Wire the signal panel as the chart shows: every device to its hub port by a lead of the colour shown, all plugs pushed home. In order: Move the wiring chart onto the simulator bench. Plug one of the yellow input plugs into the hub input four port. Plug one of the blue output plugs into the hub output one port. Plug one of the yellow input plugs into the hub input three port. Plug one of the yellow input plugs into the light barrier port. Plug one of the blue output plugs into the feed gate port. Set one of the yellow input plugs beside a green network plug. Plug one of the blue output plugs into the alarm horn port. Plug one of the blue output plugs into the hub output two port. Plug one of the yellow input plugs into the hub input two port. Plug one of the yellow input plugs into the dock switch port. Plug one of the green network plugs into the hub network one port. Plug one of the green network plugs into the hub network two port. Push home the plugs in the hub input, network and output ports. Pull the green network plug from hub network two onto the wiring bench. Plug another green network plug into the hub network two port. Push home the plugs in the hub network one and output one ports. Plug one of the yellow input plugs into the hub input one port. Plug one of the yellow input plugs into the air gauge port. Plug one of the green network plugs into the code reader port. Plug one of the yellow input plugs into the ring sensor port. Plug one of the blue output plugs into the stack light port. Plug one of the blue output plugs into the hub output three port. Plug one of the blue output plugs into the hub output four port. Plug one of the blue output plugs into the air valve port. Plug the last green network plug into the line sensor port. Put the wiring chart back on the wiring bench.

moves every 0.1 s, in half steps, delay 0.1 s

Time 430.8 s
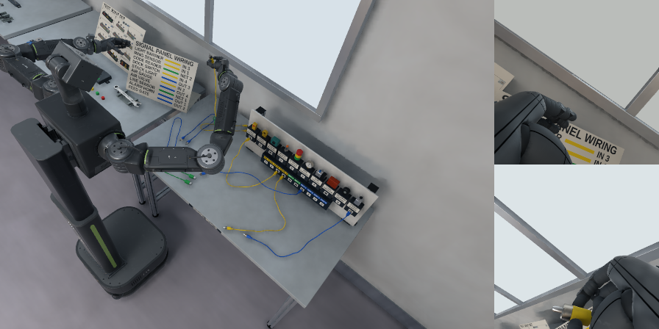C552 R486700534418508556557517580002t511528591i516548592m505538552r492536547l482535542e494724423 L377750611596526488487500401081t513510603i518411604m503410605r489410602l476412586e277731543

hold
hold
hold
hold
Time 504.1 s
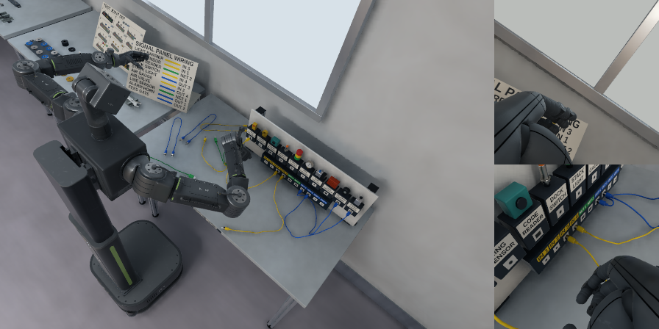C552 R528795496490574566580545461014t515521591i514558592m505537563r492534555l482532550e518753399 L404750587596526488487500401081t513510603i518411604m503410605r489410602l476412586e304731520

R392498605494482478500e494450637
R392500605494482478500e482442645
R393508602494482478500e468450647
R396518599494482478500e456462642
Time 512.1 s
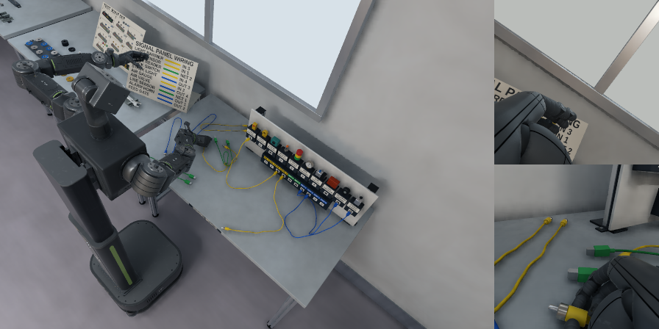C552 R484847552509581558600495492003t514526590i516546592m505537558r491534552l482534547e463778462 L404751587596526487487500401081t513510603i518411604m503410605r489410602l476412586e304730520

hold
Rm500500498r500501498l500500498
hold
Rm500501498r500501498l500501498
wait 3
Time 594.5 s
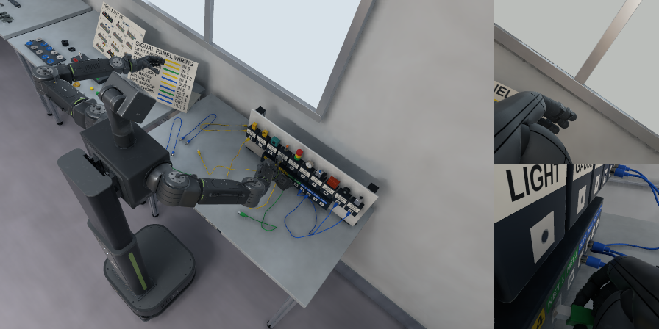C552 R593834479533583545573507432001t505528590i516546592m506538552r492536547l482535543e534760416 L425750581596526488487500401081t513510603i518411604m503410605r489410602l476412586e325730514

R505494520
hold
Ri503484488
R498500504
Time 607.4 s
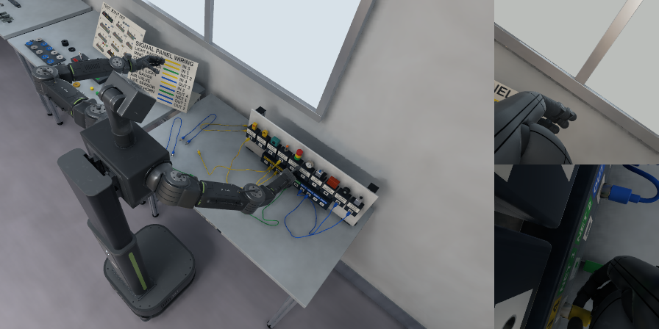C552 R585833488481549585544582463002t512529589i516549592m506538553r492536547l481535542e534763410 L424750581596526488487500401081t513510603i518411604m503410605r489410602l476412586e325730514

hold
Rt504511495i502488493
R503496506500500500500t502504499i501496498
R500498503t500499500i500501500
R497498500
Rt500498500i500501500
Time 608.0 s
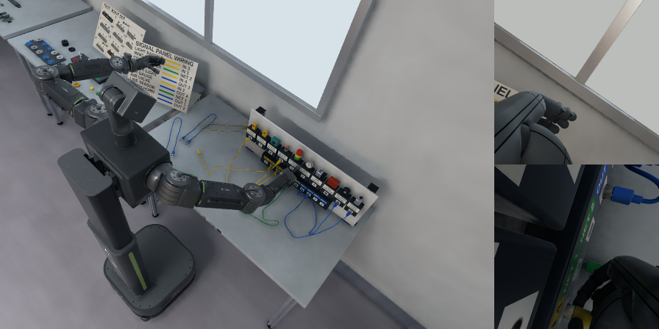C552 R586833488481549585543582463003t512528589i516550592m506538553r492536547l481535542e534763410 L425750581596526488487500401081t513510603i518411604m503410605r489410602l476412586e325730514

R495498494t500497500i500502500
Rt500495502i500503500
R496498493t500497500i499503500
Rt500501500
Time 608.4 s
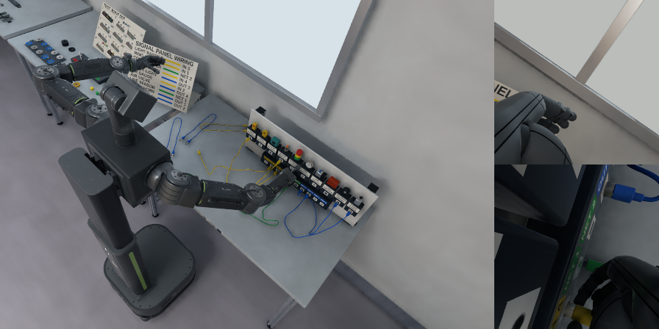C552 R585833488481549585544582463008t512524590i516553592m506538553r492536547l481535542e534763409 L425750581596526488487500401081t513510603i518411604m503410605r489410602l476412586e325730514

R500498494t501501500i499502500m500499504r500500501l500499501
R505488482t502501500m500498506r500498505l501498504
R508478464t502497500i500503499m500498506r500499504l501497504
R493468439m500500505r500498504l501499505
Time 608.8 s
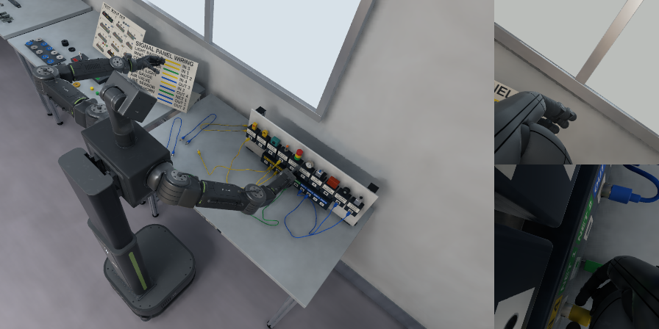C552 R585833487481549585544582463009t512524590i515555592m506537556r492535549l482534544e534763408 L425750581596526488487500401081t513510603i518411604m503410605r489410602l476412586e325730514

R473466422i500502500m500501504r500498503l500500503
R460472420r500499503
R458476430l500500502e508466410
R469484453
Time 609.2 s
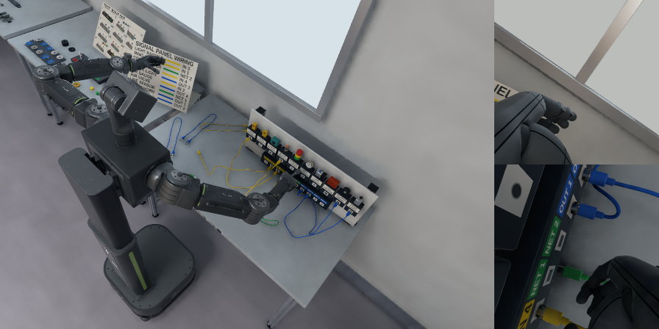C552 R583829478482549585544582462013t514521590i515558592m506537562r492533553l482533548e537759395 L425750581596526487487500401081t513510603i518411604m503410605r489410602l476412586e325730514

Rr500501501
hold
hold
hold
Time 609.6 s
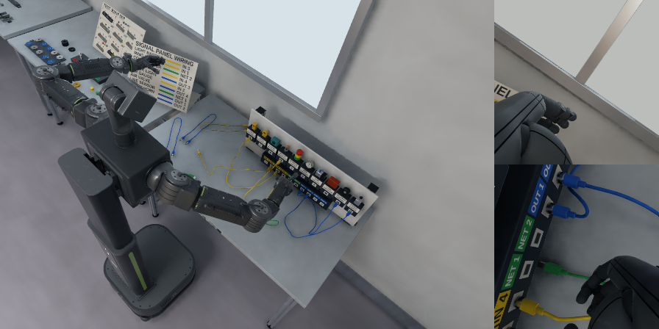C552 R580827472481549585544582463013t514521590i515558592m506537562r492534555l482533550e537756387 L425750581596526488487500401081t513510603i518411604m503410605r489410602l476412586e325730514

hold
R492456488497486494500
R485414481494474487500
R479376473491464481500
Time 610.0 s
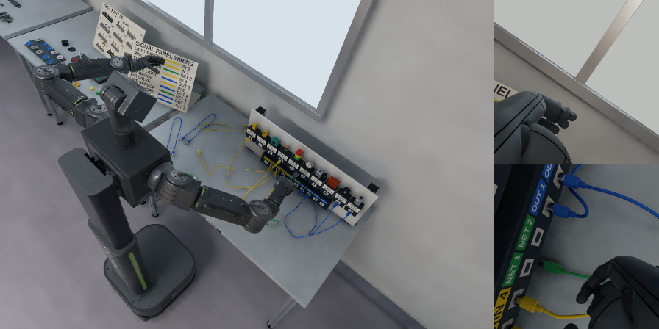C552 R579825472479550584545581463013t514521590i515558592m506537562r492534555l482533550e537755387 L425750581596526487487500401081t513510603i518411604m503410605r489410602l476412586e325730514

R475360469488458478500
R473354467490456477500
R473352467490456477500
R473352467493456477500
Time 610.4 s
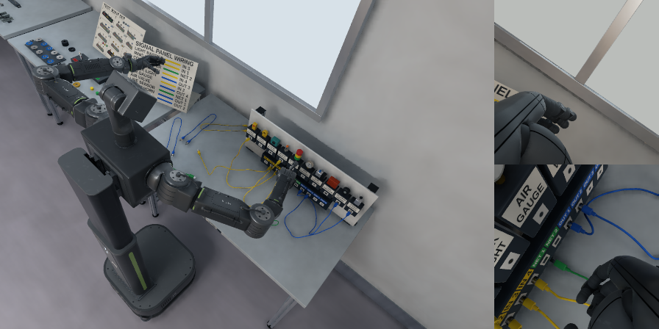C552 R575805467469557576561573470013t514521590i515558592m506537562r492534555l482533550e538746378 L425750581596526487487500401081t513510603i518411604m503410605r489410602l476412586e325730514

R473352467493456477500
R471352467496454477500
R471354467497454476500
R467360463499454474500
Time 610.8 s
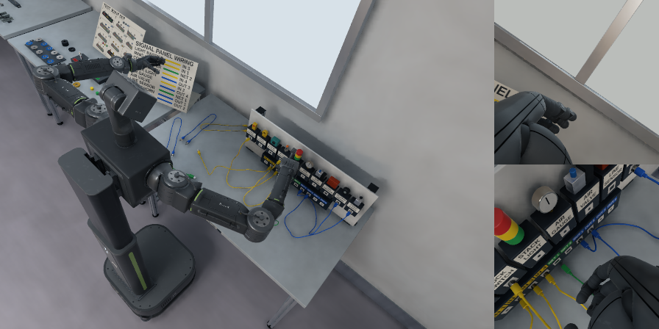C552 R571783462460564566575564483013t514521590i515558592m506537562r492534555l482533550e536739370 L425750581596526487487500401081t513510603i518411604m503410605r489410602l476412586e325730514

R461372454499456474500
R447402438501454475500
R432438421503454476500
R428484417504454475500
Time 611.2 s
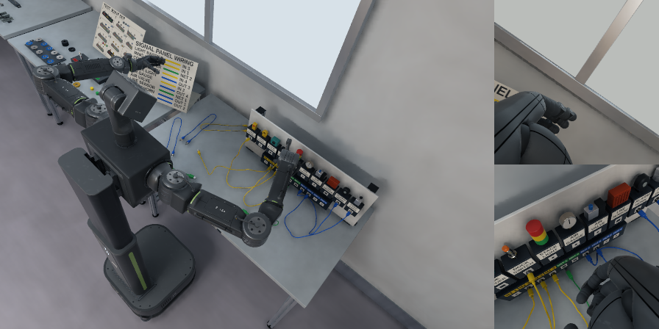C552 R565765455456570556585553501013t514521590i515558592m506537562r492534555l482533550e533734363 L425750581596526487487500401081t513510603i518411604m503410605r489410602l476412586e325730514

R433528420506454476500
R447572438506454476500
R461608454507454478500e460496447
R471630467510456478500e475502466
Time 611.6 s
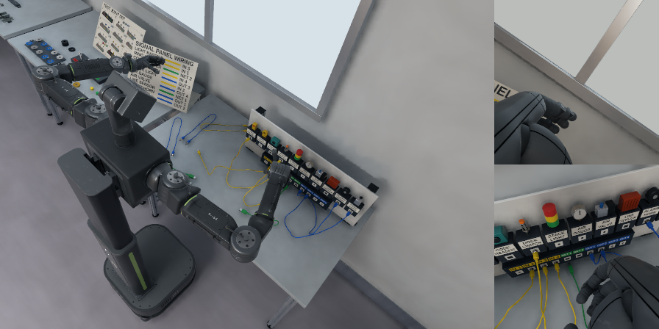C552 R555769444453575547588541523013t514521590i515558592m506537562r492534555l482533550e525731349 L425750581596526487487500401081t513510603i518411604m503410605r489410602l476412586e325730514

R477640475510456478500e485508481
R479644476513458478500e495510494
R479644476513458478500e505512506
R480646475514458480500e513518515
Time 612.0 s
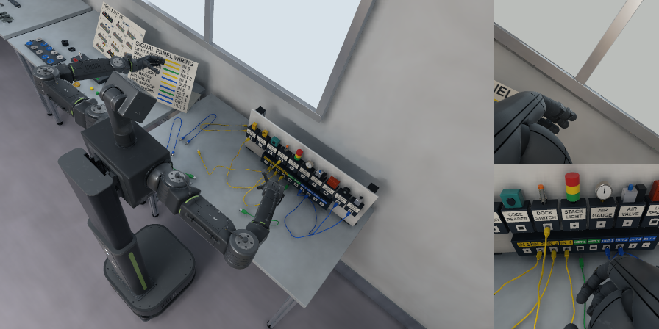C552 R552790440452578540584529546013t514521590i515558592m506537562r492534555l482533550e522732346 L425750581596526487487500401081t513510603i518411604m503410605r489410602l476412586e325730514

R480646475515458481500
R481642476517460480500
R484638476518462481500
R488626478514466482500
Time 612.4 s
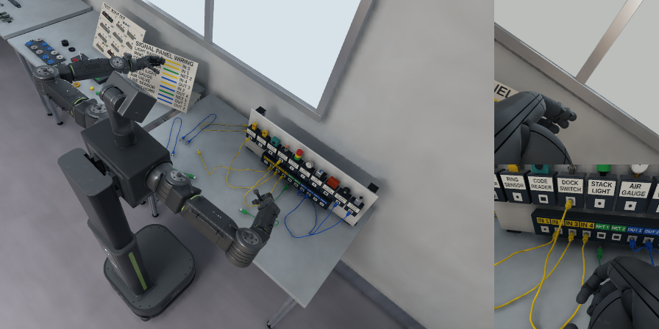C552 R549812437450579535574517565013t514521590i515558592m506537562r492534555l482533550e524735349 L425750581596526488487500401081t513510603i518411604m503410605r489410602l476412586e325730514

R492612483512470484500
R495600488512472486500
R496592493513476488500
R496584496512478489500
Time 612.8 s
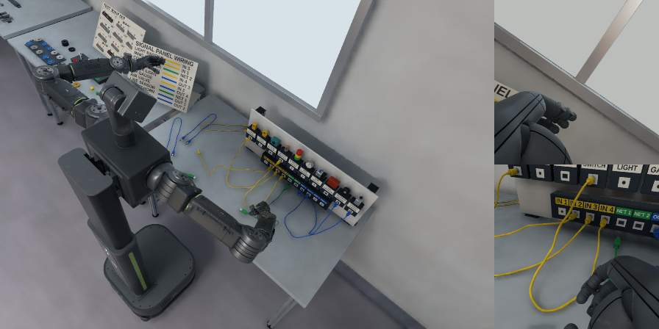C552 R547830435450581532562507578013t514521590i515558592m506537562r492534555l482533550e528742354 L425750581596526488487500401081t513510603i518411604m503410605r489410602l476412586e325730514

R496568496510482491500
R497544494
hold
hold
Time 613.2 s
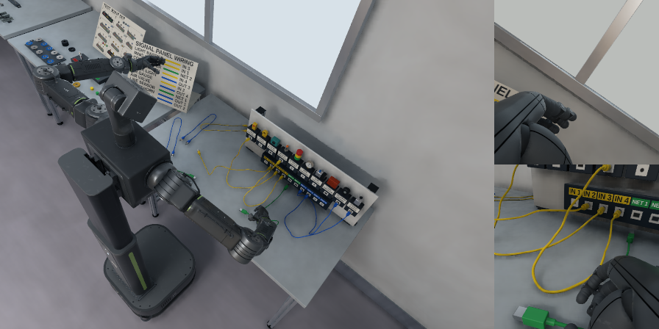C552 R547840434451581532555500583013t514521590i515558592m506537562r492534555l482533550e527752357 L425750581596526487487500401081t513510603i518411604m503410605r489410602l476412586e325730514

hold
hold
hold
R479502513500488500500e498512504
R460506528500476500500e497526511
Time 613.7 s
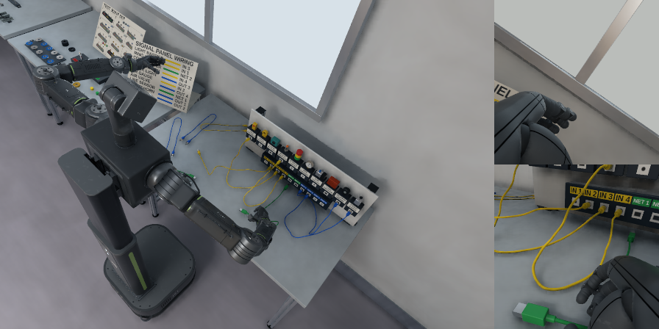C552 R547840434451581532555500584013t514521590i515558592m506537562r492534555l482533550e527754358 L425750581596526488487500401081t513510603i518411604m503410605r489410602l476412586e325730514

R451514536500470500500e496538517
R456520532500472500500e495544521
R468528521
R478532512
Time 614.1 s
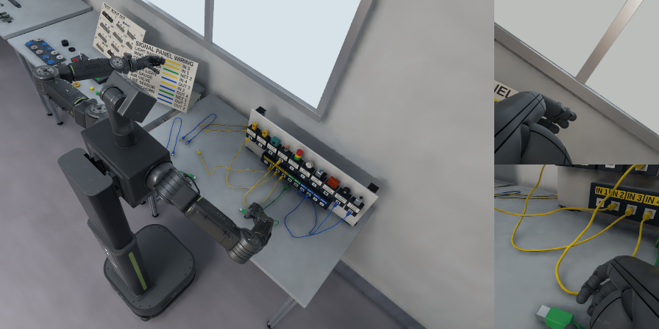C552 R541842439447581525542500591013t514521590i515558592m506537562r492534555l482533550e527758359 L425750581596526488487500401081t513510603i518411604m503410605r489410602l476412586e325730514

R487530506
R491524502
Re493520504
R497508500
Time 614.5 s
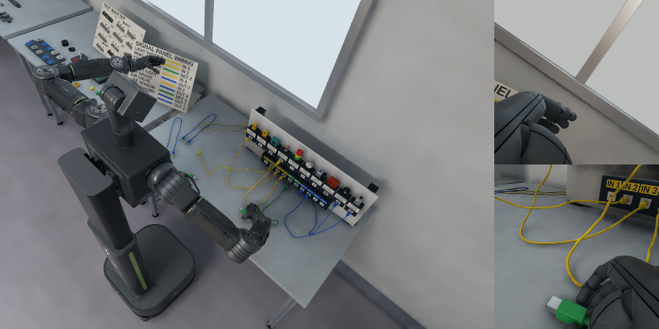C552 R538847440446581524540500592013t514521590i515558592m506537562r492534555l482533550e525763361 L425750581596526488487500401081t513510603i518411604m503410605r489410602l476412586e325730514

hold
Rt501502501i500497500r500500501
Rt501504501i500495500
Ri500495500
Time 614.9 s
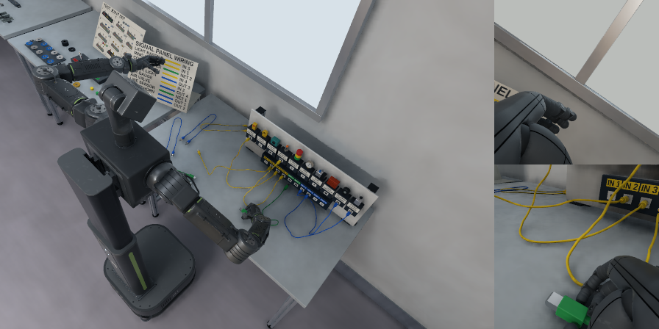C552 R538847440447581524540500592012t514522590i515556592m506537562r492534555l482533550e525764361 L425750581596526488487500401081t513510603i518411604m503410605r489410602l476412586e325730514

Rt500503500i501495500
Ri501495500
Rt499497500i500495500
Rt499498500i500499500
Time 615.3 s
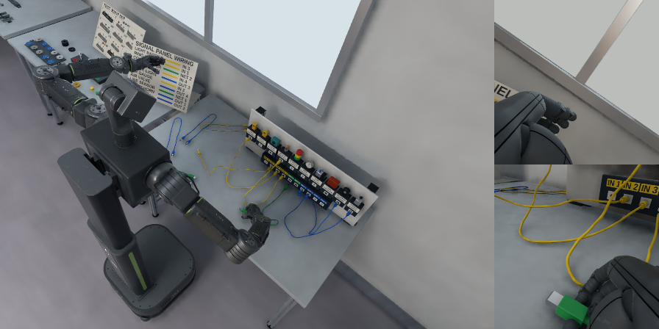C552 R538847440447581524540500591006t515525591i515550592m506537562r492534555l482533550e525764361 L425750581596526488487500401081t513510603i518411604m503410605r489410602l476412586e325730514

Rt500504499i501496498r500500499
Rt500509497i501493496m500500497r500500498l500500498
Rt501511495i502490494l501500498
Rt501511496r500500497
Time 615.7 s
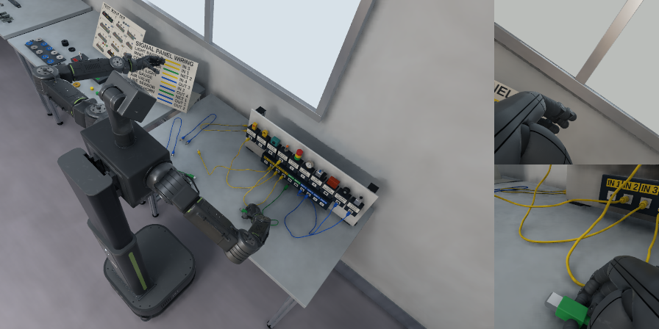C552 R539847440447581524540500592004t515525590i515549591m506537561r492534554l482533549e525764361 L425750581596526488487500401081t513510603i518411604m503410605r489410602l476412586e325730514

Rt501510496i502490495m500500497l501500498
Rr500500498
Rm500500497r500500498l500500498
Rt501510495m500500497r500500498l500500498
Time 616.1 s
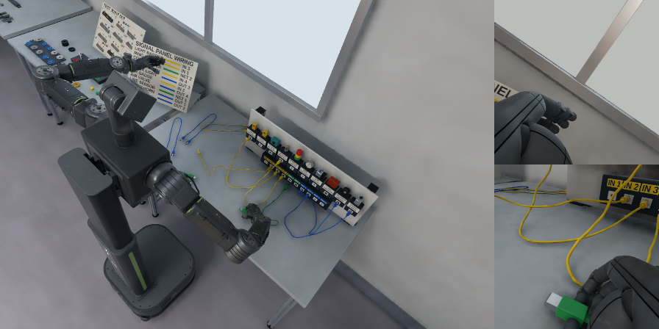C552 R538847440447581523540500592004t515526590i516549592m506537557r492534552l483533547e525764361 L425750581596526488487500401081t513510603i518411604m503410605r489410602l476412586e325730514

hold
Rm500500498r500500498l500500498
hold
Ri502489494m500501498r500501498l500501499
R497498497t501511495i502488493l500501499
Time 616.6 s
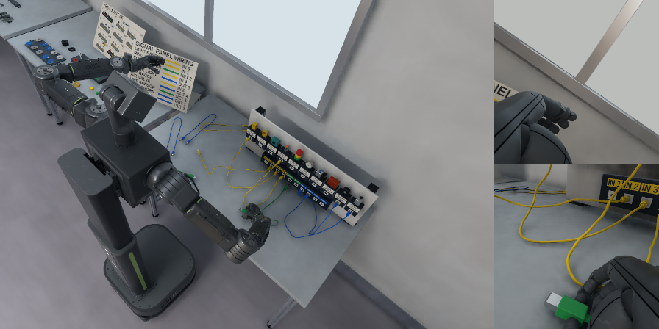C552 R538847440447581523540500592004t515526590i516549592m506537554r492533549l482533544e525764361 L425750581596526488487500401081t513510603i518411604m503410605r489410602l476412586e325730514

R500484497t501512495
R502464496r500501499l500501499
R507430493500502503500t501510495i502489494
R513406491501504504500t501507497i502492496
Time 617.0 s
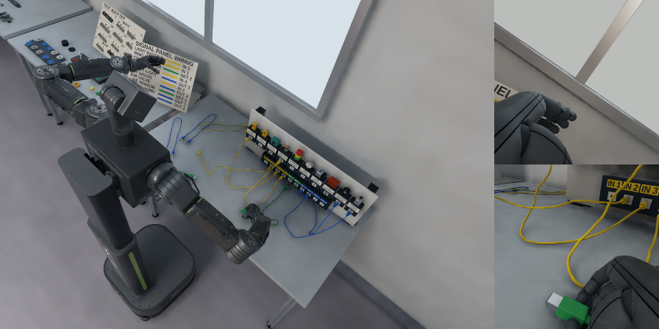C552 R538846440447581523540500592004t514526590i515549592m506538553r492534548l482534543e525763361 L425750581596526487487500401081t513510603i518411604m503410605r489410602l476412586e325730514

R518402487501514513500t501506498i502493497r499501499
R519414485503526521500t501507497i501492496
R519430483504534529500t501509496i501491495
R521440484507538532500t501510496i501490494
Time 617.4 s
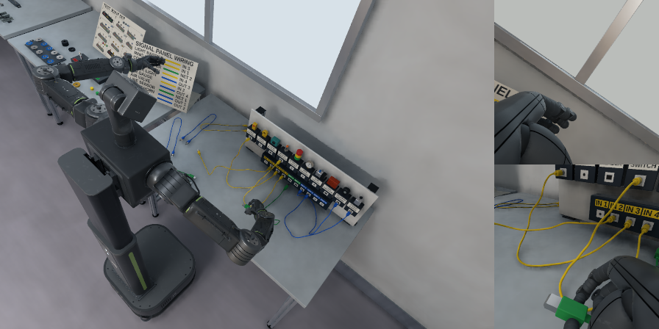C552 R541832439444579527545502589004t514526590i516549592m506538553r491536547l482535543e526753356 L425750581596526487487500401081t513510603i518411604m503410605r489410602l476412586e325730514

R521444484508538530500t501509496i501491495
R518450484510536529500t501506498i501494497
R515452487510534526500i501494497
R515454487510532526500
